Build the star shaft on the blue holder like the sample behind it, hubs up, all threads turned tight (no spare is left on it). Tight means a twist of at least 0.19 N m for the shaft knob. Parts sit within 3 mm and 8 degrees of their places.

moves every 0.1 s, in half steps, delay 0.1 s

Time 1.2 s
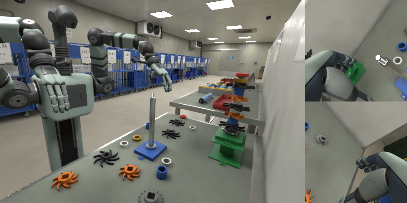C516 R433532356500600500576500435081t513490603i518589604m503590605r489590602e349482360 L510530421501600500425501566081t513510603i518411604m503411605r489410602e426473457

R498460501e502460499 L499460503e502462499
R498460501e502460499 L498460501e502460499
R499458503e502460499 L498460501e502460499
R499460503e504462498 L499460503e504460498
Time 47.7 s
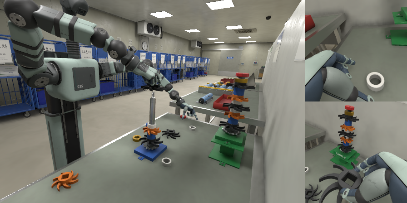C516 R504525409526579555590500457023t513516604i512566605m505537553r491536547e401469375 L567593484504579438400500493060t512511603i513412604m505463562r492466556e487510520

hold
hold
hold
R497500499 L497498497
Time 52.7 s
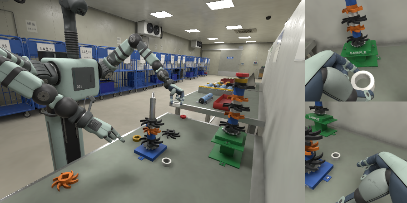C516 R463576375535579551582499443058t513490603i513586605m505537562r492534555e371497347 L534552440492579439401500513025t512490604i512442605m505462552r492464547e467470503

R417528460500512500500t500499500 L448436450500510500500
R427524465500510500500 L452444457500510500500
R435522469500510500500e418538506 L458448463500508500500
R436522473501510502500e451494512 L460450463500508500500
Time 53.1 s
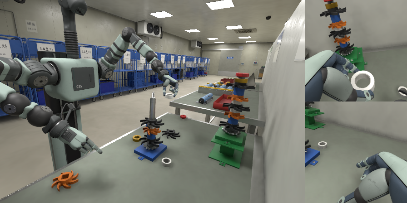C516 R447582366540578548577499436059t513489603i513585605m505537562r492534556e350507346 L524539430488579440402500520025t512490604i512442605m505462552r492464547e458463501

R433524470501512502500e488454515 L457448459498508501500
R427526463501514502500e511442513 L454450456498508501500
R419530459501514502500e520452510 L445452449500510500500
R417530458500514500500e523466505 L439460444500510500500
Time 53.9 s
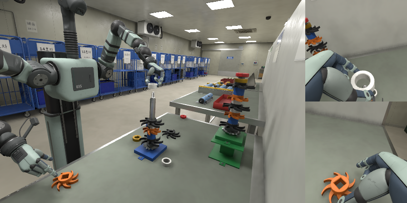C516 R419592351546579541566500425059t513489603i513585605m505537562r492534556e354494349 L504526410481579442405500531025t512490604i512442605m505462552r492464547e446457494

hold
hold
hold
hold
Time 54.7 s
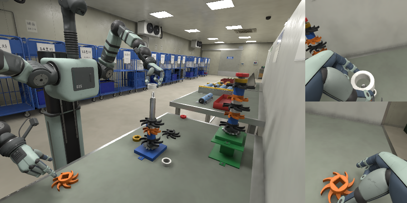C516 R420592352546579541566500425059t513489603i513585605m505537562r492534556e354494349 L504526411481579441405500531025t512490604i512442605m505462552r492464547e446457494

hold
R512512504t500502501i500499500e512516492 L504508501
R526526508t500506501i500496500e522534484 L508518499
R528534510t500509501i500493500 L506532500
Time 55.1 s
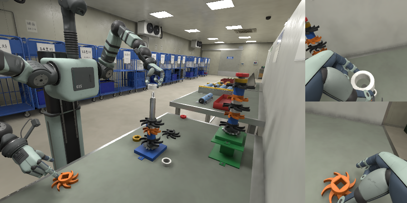C516 R422595353546579541567500425055t513492604i513581606m505537562r492534556e357497348 L505528410481579441405500531025t512490604i512442605m505462552r492464547e448458493

R527534510t500510500i500493499 L503540501
R516530511t500511500i500494499 L499544503
R507526508498500501500t500511500i500494499 L497546503
R502520506t500511500i500492500 L497556505
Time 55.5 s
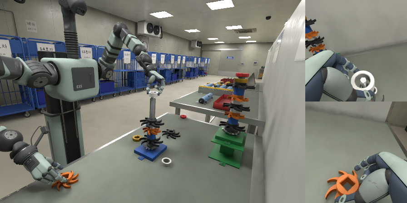C516 R427602354546579541566500425038t513505604i513573605m505537562r492534556e355507345 L506538410481579442405500531025t512490604i512442605m505462552r492464547e451461490

R501512504t500511500i500490500 L499562504
R499506503t500510500i500489500 L499566504
Rt500508500i500495500 L497564505
Rt499501500 L497562505
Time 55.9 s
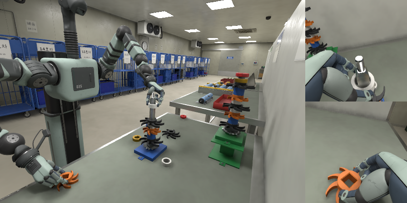C516 R427604354546579541566500425025t513513605i512565606m505537562r492534556e354509345 L506552410481579441405500531025t512490604i512442605m505462552r492464547e457467486

R499498503t500506499i501491498m500500498r500500498 L499560504
Rt500512498i502484497m500500497 L499548504
Rt501514498r500500497 L499532504
Rt501517497i502484497m500500497 L499512504
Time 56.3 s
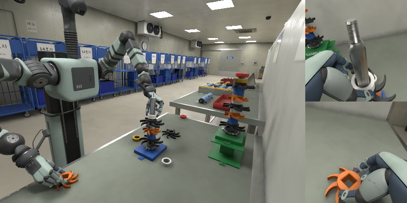C516 R427604354546579541566500425025t513513605i513564605m505537560r492534554e354509345 L506562410481579442405500531025t512490604i512442605m505462552r492464547e462473483

Ri501484497r500500498 L497504505
Rm500500497r500500498 Lt499482497
Rr500500498
hold
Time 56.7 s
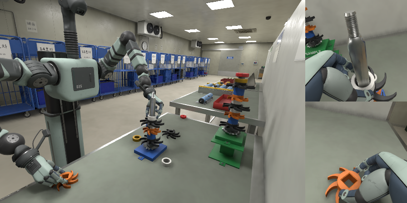C516 R427604354546579541566500425025t513513605i512564605m505537556r492534551e354509345 L506563410481579441405500531025t512490604i512442605m505462552r492464547e462473483

Rm500500498r500500498
hold
R499498504
Rt500516497m500501498r500501498
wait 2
R502466506 L500498506t499491499i501509498
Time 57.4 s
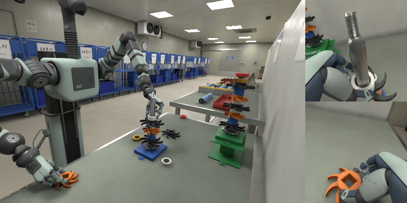C516 R427604354546579541566500425025t513513604i512564605m505538553r492535548e354509345 L506563410481579441405500531025t512490604i512442605m505462552r492464547e462473483

R508436510r500501499 Lt500501500i500501500
R526418521500496500500 L501498510i500499500
R540416531500492500500 L503496514
R551418538500488500500 L507492527t500501500i500499500
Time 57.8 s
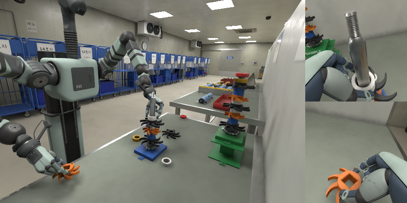C516 R431591357545579542568500427025t513513604i512564605m505538553r492536547e362492349 L506563411481579442405500531027t513491604i512440606m505462552r492464547e462473484

R559424544500486500500 L511490540
R559426546500484500500 L513490557t500504500i500494500m500501502r500501502
R559426544500484500500e534440539 L513492570t500506500i500488500m500501505r500501504e509490541
R561426543500484500500e533444544 L507502578t500509500i500486500r500502506e513494544
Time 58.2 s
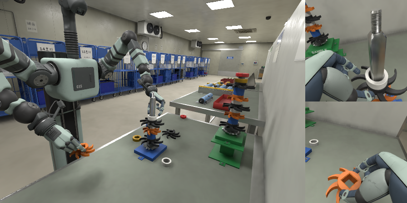C516 R444574366540579546575500434025t513513604i512564605m505538553r492536547e370477357 L509561421481579442405500531031t513493604i512437606m505463553r492465548e464470492

R561426543499484498500 L500514576500502500500t500510500i500487500m500500505r500501505e520502546
R561426543499484498500 L493524574498504501500t500511500i501488500m500500505r500501504e524510547
R561428543500484500500 L490532571498506501500t500510499i501489499m500500505r500500503
R561426543500484500500 L487534570500506500500i500490498
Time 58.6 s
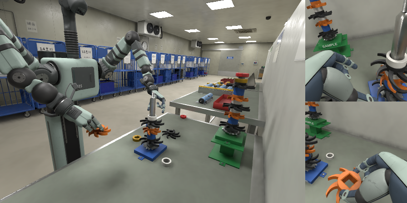C516 R457558375535579551582500443025t512513604i512564605m505538553r492536547e377466368 L508565437480579442405500532052t512506604i512420606m505463560r492466554e468471502

R563424542500484500500 L485534568500506500500i500493498
R560428541500484500500 L485534568500506500500
R560426541499484498500 L485534568500506500500
R561426543499484498500 L485534568500506500500
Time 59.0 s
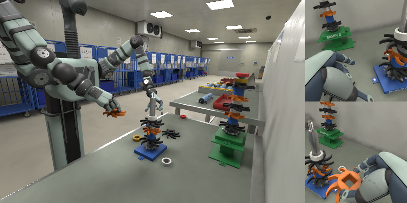C516 R471542385528579554589500454025t512513604i512564605m505538553r492536547e382460378 L506573452478579443407500536060t512510603i512412604m505463562r492466555e473476513

R563428542499484498500 L485534568
R568438545502484499500 L487532568500504500500
R573450549502486499500 L487534568500506500500
R579466554500486500500 L487534568500506500500
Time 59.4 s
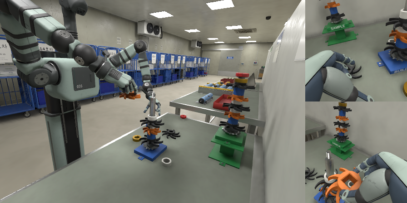C516 R485528395522579558594500465025t512513604i512564605m505538553r492536547e390459384 L503581466475579444408500540060t512510603i512411604m505463562r492466555e477483524

R580480556499484498500 L485532564498506501500
R571494550501486497500 L487526555
R558502540501490497500 L490520541500502500500
R530502522 L492510521
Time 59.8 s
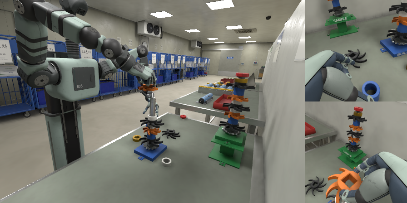C516 R502525407515579560597500475025t512513604i512564605m505538553r492536547e404464387 L500588480473578444410500543060t512510603i512411604m505463562r492466555e478489533

R506500504500498500500 L496502506
hold
hold
hold
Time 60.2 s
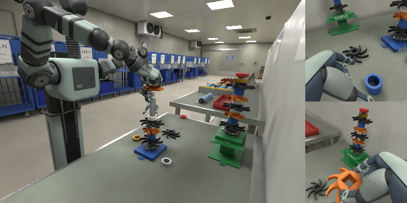C516 R504525409514579560597500477025t512513604i512564605m505538553r492536547e405464388 L500589481473579444410500543060t512510603i512411604m505463562r492466555e478489534

hold
R497498497
R496500495 L497498499
hold
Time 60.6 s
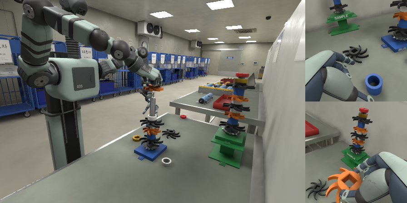C516 R504525409514579560597500477025t512513604i512564605m505538553r492536547e405464387 L500589481473579444410500543060t512510603i512411604m505463562r492466555e478489534

hold
hold
hold
hold
L497498499
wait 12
R495504497 L499514484t500498501i500508502
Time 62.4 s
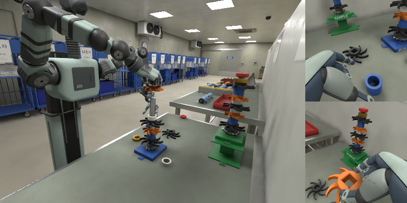C516 R504525408514579560597500477025t512513604i512564605m505538553r492536547e405465387 L500589481473579444410500543060t512510603i512411604m505463562r492466555e478489534

R494514496 L500530468t500495501i500511502
R497528497 L497536465t500492501i500513501
R497538499 L496536468t500490501i500512500
R496542499 L494534477t500490501i500511500
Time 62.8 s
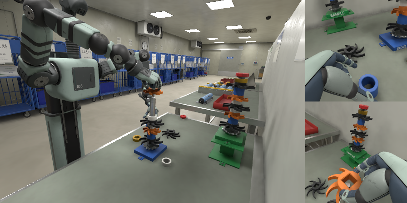C516 R504531408514579560597500477025t512513604i512564605m505538553r492536547e407466386 L500596474473579444410500543046t512503605i513426605m505463562r492466555e482496529

R496546499 L494528487i500511500
R496556501 L494522496t500494499i500511500
R496564499 L496514499t500493499i500505500
R495574497 L497506499t500492499i500505500
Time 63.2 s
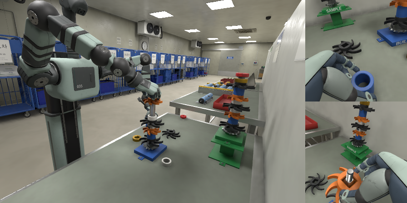C516 R504543408514579560597500477025t513513604i512564605m505538553r492536547e411471385 L499601473473579444410500543030t512494605i513438605m505463562r492466555e484501528

R495580497 Lt500492500i500504500
R495562497500502500500 Lt500491500
R495536497 Lt501496500i501505499
R495514497 Lt501491499i502512497m500500497r500500498
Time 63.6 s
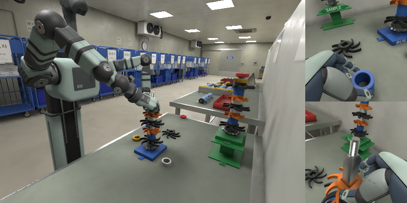C516 R504556408515579560597500476025t513513604i512564605m505538553r492536547e416477383 L499602473473579444410500543025t513488605i513438606m505463562r492466555e484502528

Lt501486498i502517496
Lr500500497
Lt501483497i502516496m500500497
Li502516496r500500498
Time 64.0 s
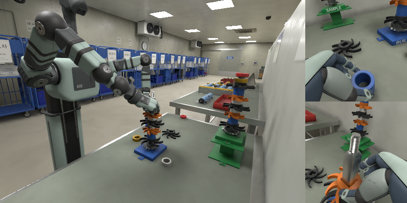C516 R504556408515579560597499476025t514514604i513564605m505538553r492536547e417477383 L499602473473579444410500543024t513489605i513441605m505463558r492466552e484502528

Lm500500497r500500498
hold
Lm500500497r500500498
hold
Lm500500498r500499498
L497498499
Lm500499499r500499498
hold
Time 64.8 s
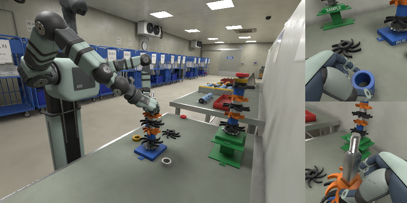C516 R504556408515579560597499476025t514514604i513564605m505538553r492536547e417477383 L499602473473579444410500543024t513489605i513440605m505463554r492465548e484502528

hold
Rt499508499i501491499 L499472496
R496504495t500501500i500499500 L499442492m500500499r500499499
R493504492t500499500i500501500 L497424480
R494502487 L500418468
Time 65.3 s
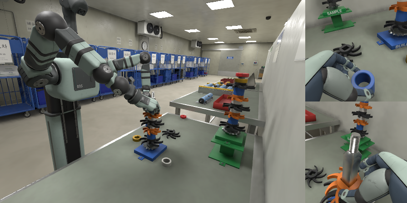C516 R504556408515579560597500476026t515512604i513565606m505538553r492536547e416477382 L500594472473579444410500543025t513489605i513440605m505462553r492464547e481492527

R488498464t499499500i499501500 L502416455500502500500
R481492437i499501500 L501422447
R470490417t500495500i499505500 L499422441
R460492418t499492500i499508500m500499504r500499504 L500424443
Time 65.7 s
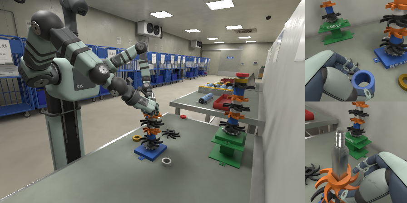C516 R501556399515579560597500476028t514512605i513567606m505538553r492536547e412478377 L500577462473578444410500544024t513489605i513440605m505462552r492464547e473477520

R439506457500502500500t499490500i500510500m500498506 L503422446
R418522502500506500500t499489500i500511500m500499506r500500505 L504422448
R411532532500508500500t499489500i500511500m500500505r500499505 L502424449
R413536544500508500500t500489499i500510499m500500504 L502424449
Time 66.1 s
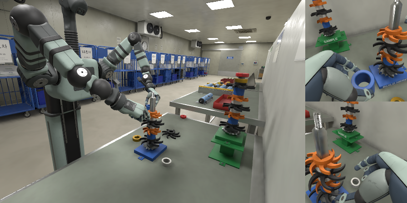C516 R487559392517579559596500473045t513500605i513579606m505536559r492535551e404474373 L501560449473578444410500544024t513489605i513440605m505462552r492464547e463465513

R422540549500508500500t500491498i500508498r500499503 L505424446
R429546553498508501500t500495499 L504424444502500499500
R446556560498508501500 L505424446
R465564566500508500500 L505424446
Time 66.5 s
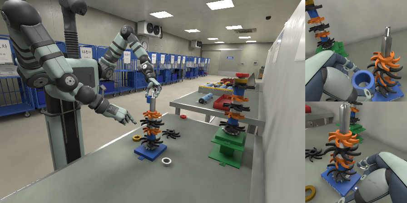C516 R472569402521579558594500467060t513490603i513588604m505536562r492534555e404475372 L502543437473579445410500544024t513489605i513440605m505462552r492464547e453458507

R491568568500508500500 L505426446
R511570566500510500500 L504428444
R525570563500510500500 L504436437
R532566563500508500500 L504448429
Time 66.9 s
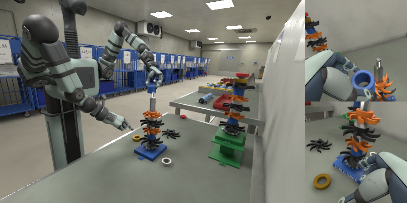C516 R471584417524579557592500461060t512490603i513588604m505536562r492534555e421487377 L503527425473579445410500544024t513489605i513440605m505462552r492464547e447456501

R531558555498506501500 L504472431
R525546542498506501500 L502492442
R512524523500504500500 L500500468
R501506508
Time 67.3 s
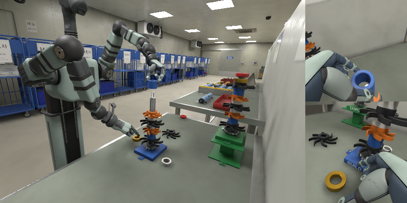C516 R478596428526579555590500457060t513490603i513588604m505536562r492534555e430496386 L505523411473579445410499544024t513489605i513440605m505462552r492464547e448458494

L496498501
hold
hold
R500500500
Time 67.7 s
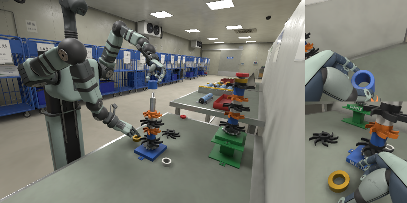C516 R478596428527579555590500456060t513490603i513588604m505536562r492534555e430496386 L504522411473579445410500544024t513489605i513440605m505462552r492464547e448458494

hold
L499500503
hold
hold
hold
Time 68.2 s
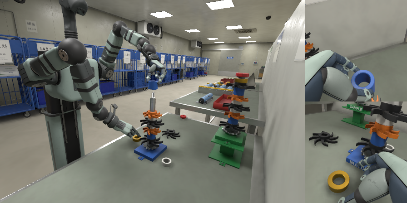C516 R478596428527579555590500456060t513490603i513588604m505536562r492534555e430496386 L505523411473579445410500544024t513489605i513440605m505462552r492464547e448458494

L501506502
L503516501
L502528499
L500538500
L498544501e515516480
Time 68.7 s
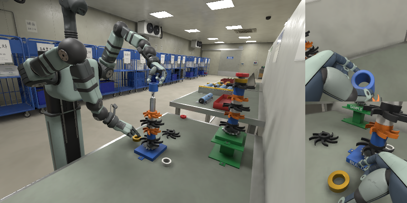C516 R478596428527579555590500456060t513490603i513588604m505536562r492534555e430496386 L505528411473579445410500544024t513489605i513440605m505462552r492464547e451460493

L496546501
L496556501
L498560501
L499556503
